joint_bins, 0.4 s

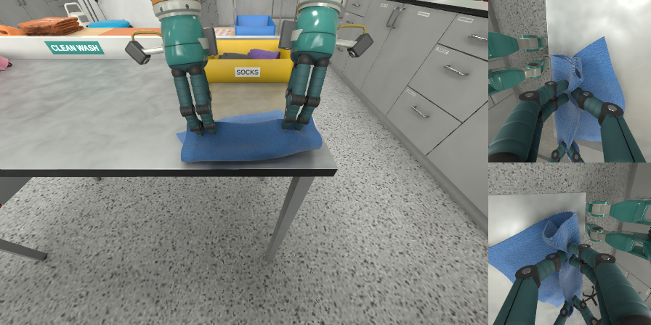R joints 100 38 -106 77 127 -69 -134, 445 -86 864, -33 11 -94, -94 0 34, 0, tips 0 -12 147, 12 4 148, -12 6 147. L joints 101 38 -108 83 122 -62 -128, 443 69 856, -24 -11 -97, 97 0 -24, 2, tips 0 11 146, 12 -9 148, -12 -8 148. Torso joints 483. Base. Head 0 48. Camera 187 0 1037, 67 0 -74, 0 -100 0

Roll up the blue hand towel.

141 141 123 161 108 152 151 0 128 128 128 128 128 128 128 128 128 137 132 127 134 130 129 131 0 128 128 128 128 128 128 128 128 128 128 128 128 128 128 128
